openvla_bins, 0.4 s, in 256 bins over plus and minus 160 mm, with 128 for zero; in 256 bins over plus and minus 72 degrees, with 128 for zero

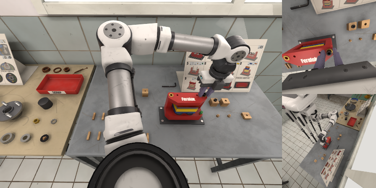R 288 -1 565, 0 62 79, 100 -4 3, 25. Base. Head -3 52. Camera 607, 0 -62 -79

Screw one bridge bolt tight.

128 128 128 128 89 80 1 128 128 128 128 128
